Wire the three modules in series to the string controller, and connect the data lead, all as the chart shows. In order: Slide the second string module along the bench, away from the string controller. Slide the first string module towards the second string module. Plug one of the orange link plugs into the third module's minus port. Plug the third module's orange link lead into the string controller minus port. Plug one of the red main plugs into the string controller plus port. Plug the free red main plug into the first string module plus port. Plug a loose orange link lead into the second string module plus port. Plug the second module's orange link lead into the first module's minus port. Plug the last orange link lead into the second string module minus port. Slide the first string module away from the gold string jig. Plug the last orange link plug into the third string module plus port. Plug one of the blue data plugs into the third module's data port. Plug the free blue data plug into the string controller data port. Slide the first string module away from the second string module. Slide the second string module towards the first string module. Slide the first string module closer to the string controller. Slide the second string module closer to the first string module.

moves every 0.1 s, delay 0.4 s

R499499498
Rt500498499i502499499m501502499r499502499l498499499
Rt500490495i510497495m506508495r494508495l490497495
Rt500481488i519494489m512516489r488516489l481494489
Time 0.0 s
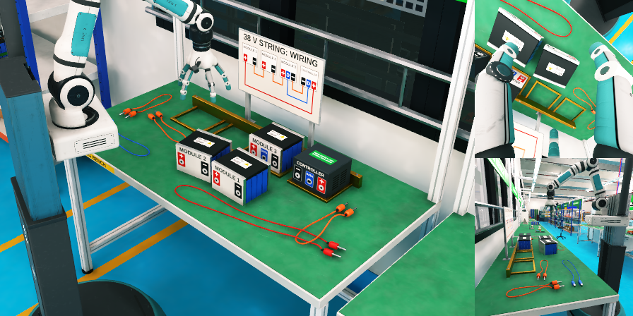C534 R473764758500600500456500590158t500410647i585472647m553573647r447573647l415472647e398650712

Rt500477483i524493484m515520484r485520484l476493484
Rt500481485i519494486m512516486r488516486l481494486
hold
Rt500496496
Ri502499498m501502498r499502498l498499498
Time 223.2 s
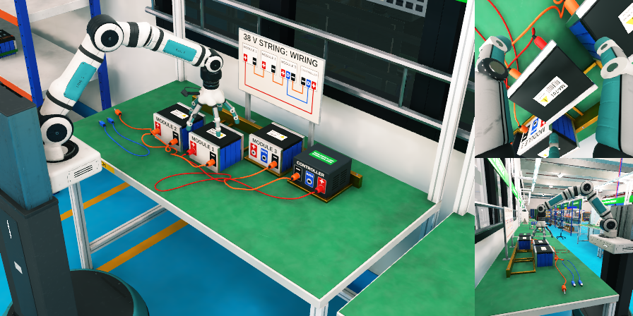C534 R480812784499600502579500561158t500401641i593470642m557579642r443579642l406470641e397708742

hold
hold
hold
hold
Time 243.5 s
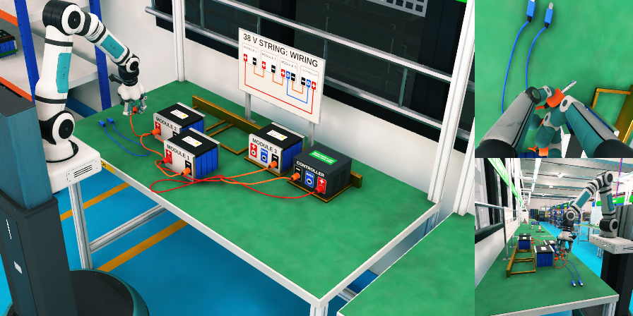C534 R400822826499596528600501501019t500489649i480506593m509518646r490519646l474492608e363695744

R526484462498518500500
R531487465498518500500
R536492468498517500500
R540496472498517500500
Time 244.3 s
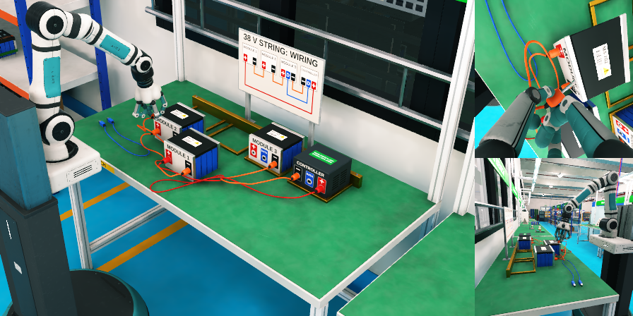C534 R425811794511597521586501449019t500489649i480506593m509518646r490519646l474492608e356690725

R539501523499504500500
R537502531499502500500
R535501532499501500500
R535501532500501500500
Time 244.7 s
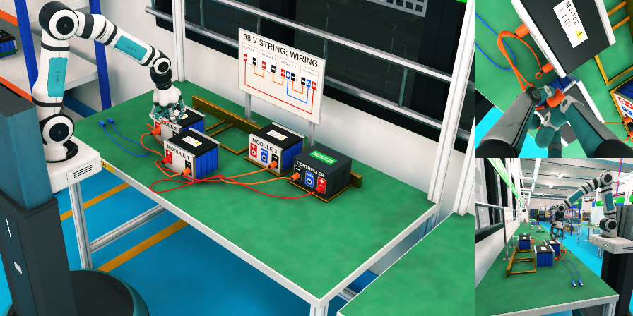C534 R441810788513598516575501434019t500489649i480506593m509518646r490519646l474492608e364692729

R535502531500501500500
R536506526499501501500
R538512520
R537522508499500500500
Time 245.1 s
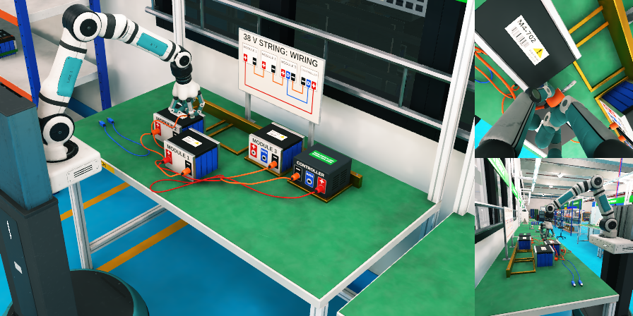C534 R460811801512598513572500431019t500489649i480506593m509518646r490519646l474492608e379698740

R535528495499500501500
R532525482
R530518472
R524506463501500498500
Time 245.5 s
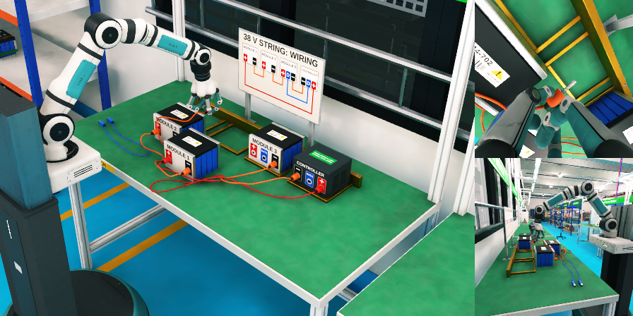C534 R477816812511599512571500430019t500489649i480506593m509518646r490519646l474492608e393708750

R518497456502500498500
R514493453502500498500
R514493453502500498500
R514495454502500498500
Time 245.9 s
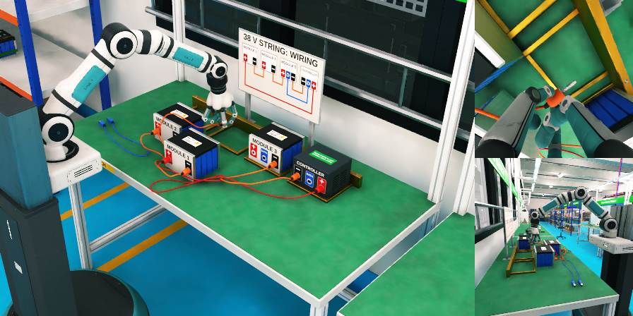C534 R489825805510599511571501430019t500489649i480506593m509518646r490519646l474492608e405718752

R516496454501500497500
R519502457501500497500
R521510462502501498500
R516525474503501497500
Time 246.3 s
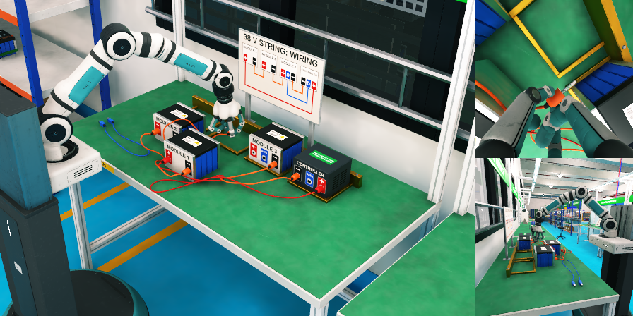C534 R497824783513598514571501430019t500489649i480506593m509518646r490519646l474492608e406714742

R509537488503501497500
R503535500502500498500
R502526505
R500513504
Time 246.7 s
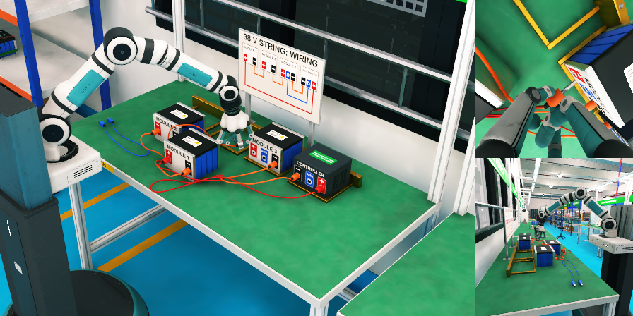C534 R505825768516597516571500430019t500489649i480506593m508518646r490519646l474492608e409715734

hold
hold
hold
hold
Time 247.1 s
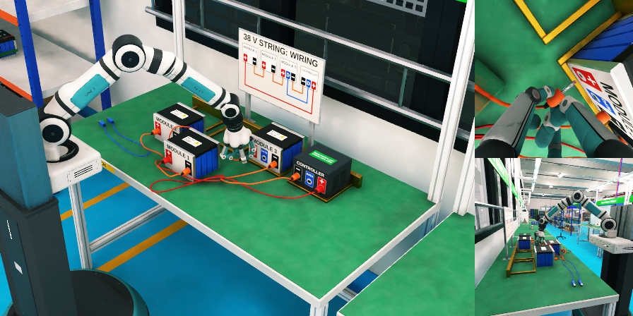C534 R508841766518596519571501429019t500489649i480506593m508518645r490519646l474492608e415721734

hold
hold
R499499500
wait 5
R500498501
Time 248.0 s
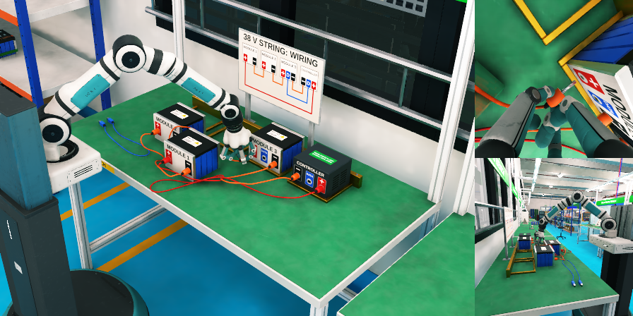C534 R508841766519596519571501429019t500489649i480506593m508518645r490519646l474492608e415721734

R501497502
R501497503
R501498503
R502499503
R503499503
R503498504501501500500
R503498504
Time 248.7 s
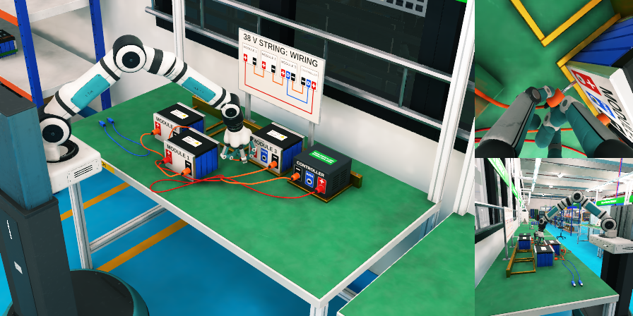C534 R508840767519596519571501429019t500489649i480506593m508518645r490519646l474492608e415722735

R503499504500500499500
R503499504
R503499504
R503499503
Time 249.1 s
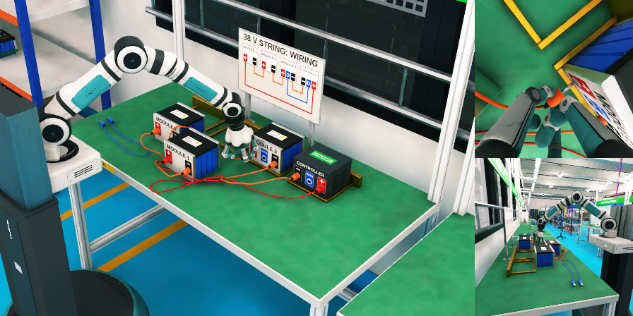C534 R510840769518596520570501429019t500489649i480506593m508518645r489519647l474492608e416723735

R503499504
R504499505
R504498505
R503499503
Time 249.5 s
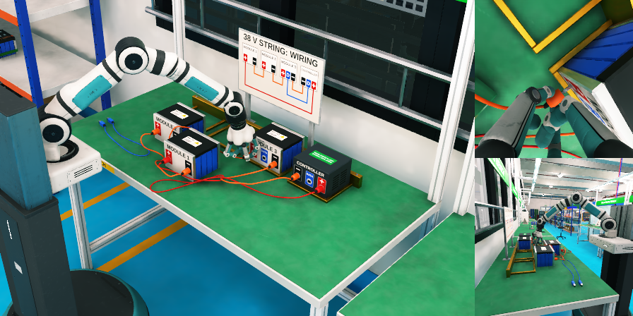C534 R511840770519596519570500429019t500489649i480506593m507519645r489519647l474492608e417724736

hold
hold
hold
hold
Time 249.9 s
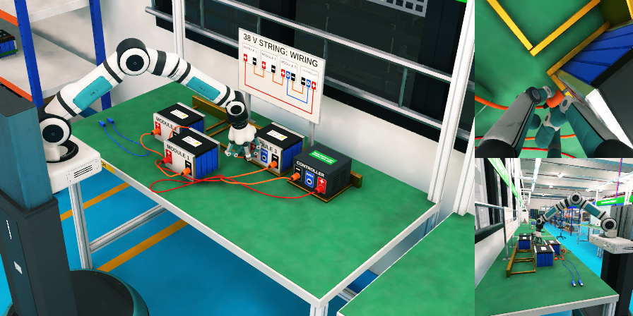C534 R513840772519596519570500429020t500489649i480506593m507519645r488519647l474492608e418725737

Rt500489500m505506499r498503500
Rt500488500r497504500
Rt500487501r496506500
Rt500486501m506508501
Rt500487500m508509502r500500501
Rt500492500m509508503r502497500
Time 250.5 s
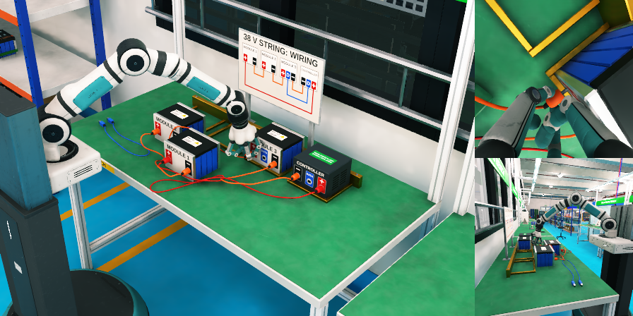C534 R513840772519596519570500429021t500488649i480506593m507519645r488519647l474492608e418726737

Rt500497500m508504504
Rm505497503
Rt500501500m502491502
Rm501488500
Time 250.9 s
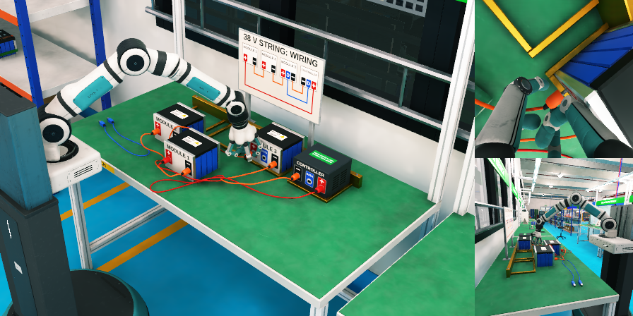C534 R513840772519596520570500429041t500471649i480506593m510526644r484524647l474492608e418726737

Rm500486498
Rm497487495
R499498500t500500501m500498498
R495499495499499501500t500499501m500505500
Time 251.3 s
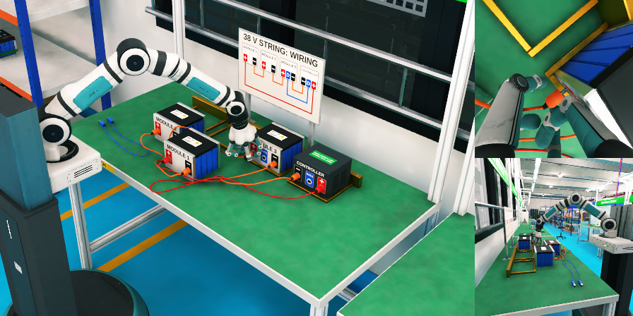C534 R513840772520596520570500428042t500468649i480506593m513528647r487521647l474492608e418725737

R492499490499498501500m498507499
R491499488499498501500m497507499
R492499489498498501500t500503498m501503500r499500500
R494500494t500504498m505499501
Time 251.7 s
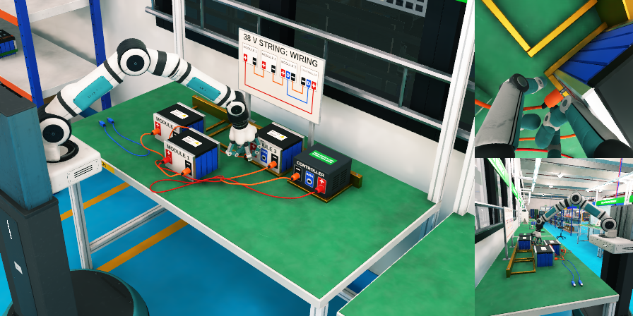C534 R513840772520596520570500428036t500468649i480506593m511518646r487521647l474492608e418725737

Rt500505497r498500500
Rm504498501
hold
Rt500505501m499496500r502497500
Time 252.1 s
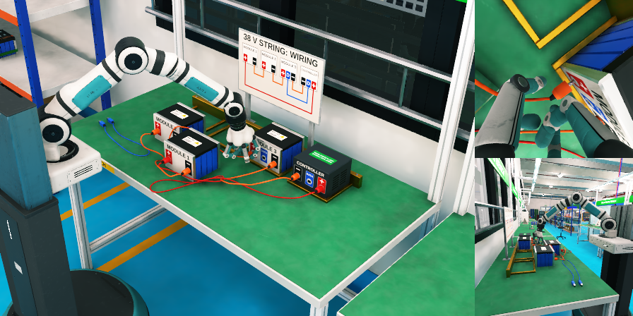C534 R511840768518597519572500430039t500468650i480506593m509524645r487521647l474492608e416723735

Rt500508500m498495500r504495498
Rm497494498r505494497
Rt500510497m496494497r505493496
R499499499t500511496m496494497r504494497
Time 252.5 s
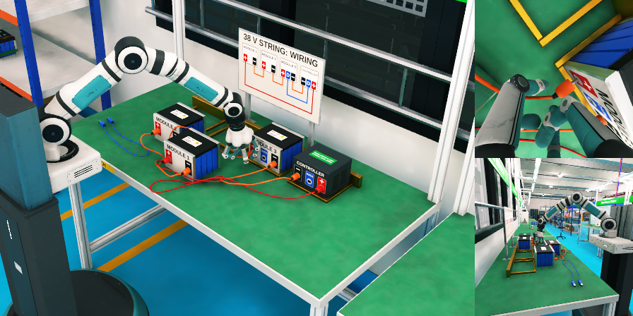C534 R510840767517597518572500431037t500473647i480506593m515522646r485521647l474492608e416723735

Rt500511496m496495498r504495498
Rt500510496m497495498r504495498
Rt500511495m497494498r504495498
Rt500511495m498493498r504495497
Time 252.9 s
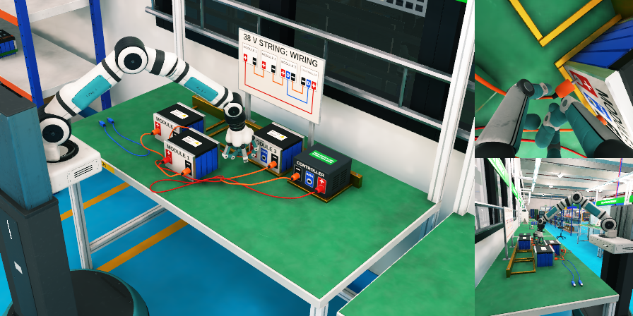C534 R510840767517597518572500431020t500483646i480506593m511516644r490514644l474492608e416723735

Rt500512494r504495497
Rt500513492r504494496
Rt500513492m499493497
Rr503494496
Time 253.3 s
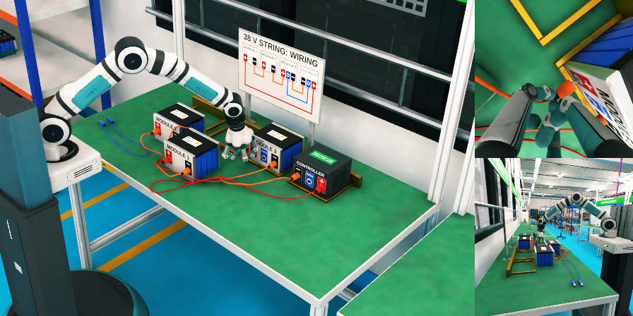C534 R510841767517597518572500431009t500491644i480506593m509515644r494509642l474492608e416723735

R500499500
R503499503m499492496
R505499505
R507499507
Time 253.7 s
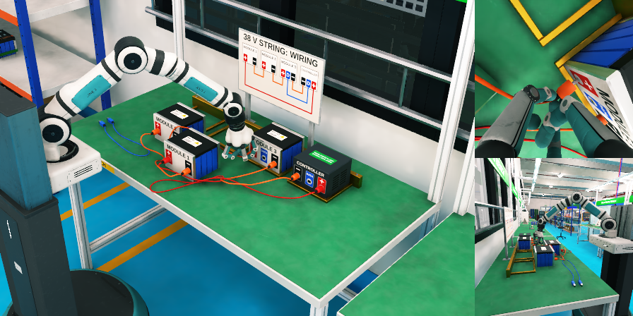C534 R509840767517597518572500430008t500493644i480506593m509516645r495509642l474492608e416723735

R509499509
R510499510m503493498r507495496
R510499510m502492497r506495496
R510499509
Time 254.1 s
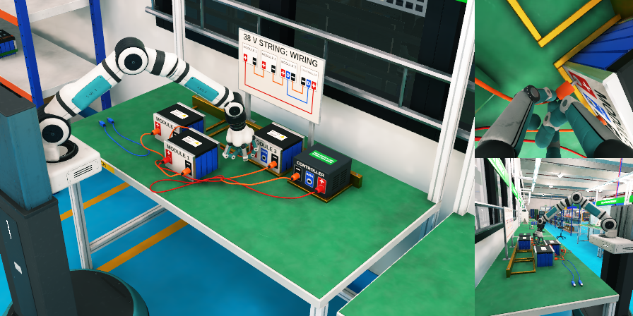C534 R510840768517597518572500430007t500493644i480506593m506516644r492508642l474492608e417724736

R509499509
R510499509
hold
hold
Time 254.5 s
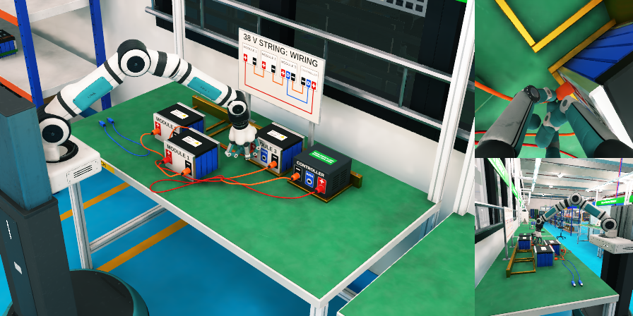C534 R512841770516597517572500431007t500493644i480506593m505516643r491508642l474492608e418726737

R505499505501500499500
R501498501
R498499499500499500500
R496499497
R496499497t500510493
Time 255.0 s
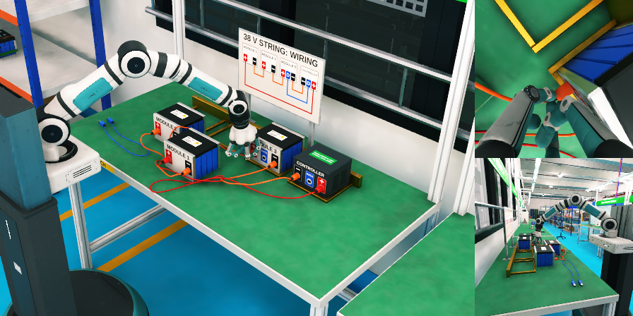C534 R512841771516597517572501431008t500493644i480506593m504516643r490507642l474492608e419728737

R497499498500500501500
R497499498t500509494m501491496
hold
R497499498500500500500t500495500m502503500r498503500
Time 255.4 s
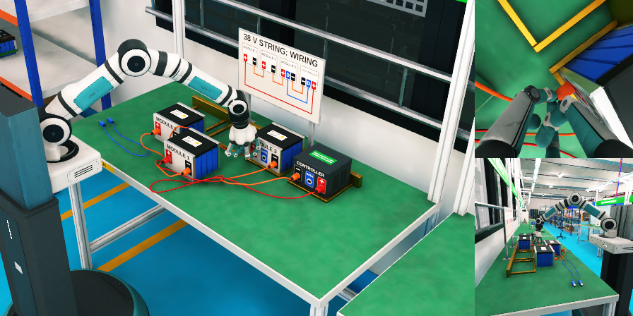C534 R512840770515597517573501431007t500494644i480506593m506516644r491507642l474492608e418726737

Rt500493502m503503500r498504500
Rt500493502m504502500
Rt500493501m504502500r498504500
Rt500493501m505503501r499504500
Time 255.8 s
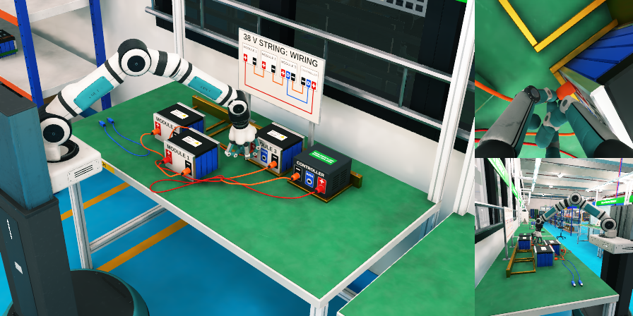C534 R512840770515597517573501431007t500494644i480506593m506516644r491507642l474492608e418726737

Rt500493501m506504502r497506502
Rt500493501m505503503r496508504
Rt500493501m503501502r496507504
Rt500494500r497505503
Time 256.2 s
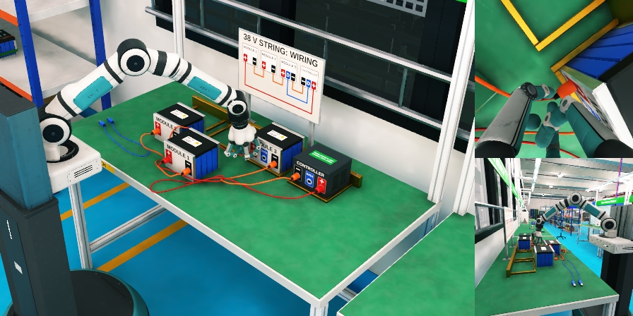C534 R511840770515597517573501431017t500487645i480506593m510518643r489511642l474492608e418726737

Rt500497499r498503502
Rr499502501
Rt500502498
hold
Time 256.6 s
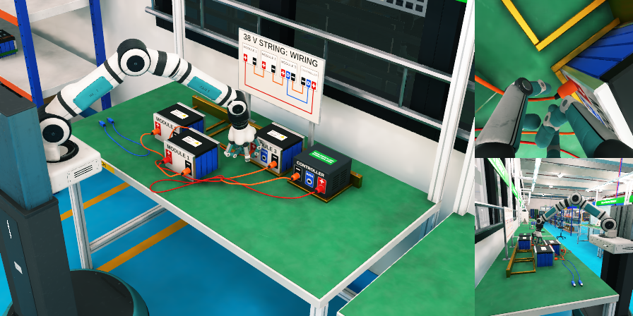C534 R511840770515597517573501431032t500478646i480506593m515522646r486518645l474492608e418726737

R499497499
R497486496
R494472493
R489456491500500499500
R482447491501499498500
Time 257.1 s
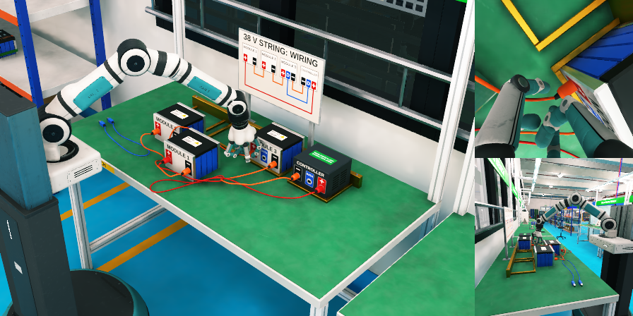C534 R511840770515597517573501431035t500477644i480506593m515521646r484521647l474492608e418726737

R470449499502495498500
R458459510502491498500
R450474522501487499500
R446487530501484500500
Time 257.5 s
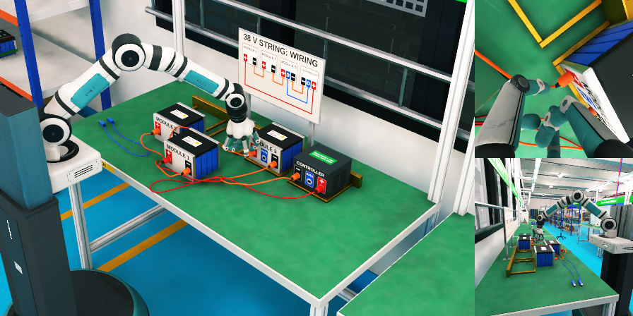C534 R509830767515597517573501431035t500477644i480506593m515521646r484521647l474492608e413719734

R444493533501483500500
R444494533501482500500
R444494533501482500500
R444495533502482500500
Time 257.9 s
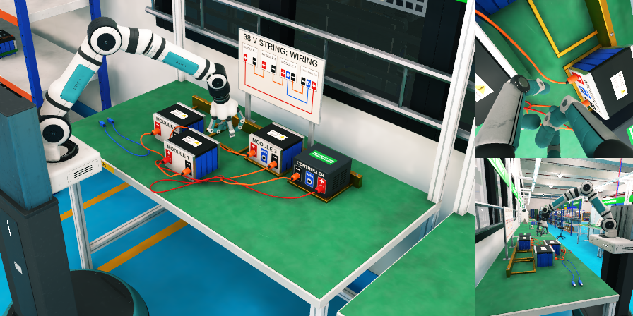C534 R492812771516596522580500441035t500477644i480506593m515521646r484521647l474492608e396704732

R444497533502482500500
R445499533502482501500
R446500534502482501500
R446500534502482501500
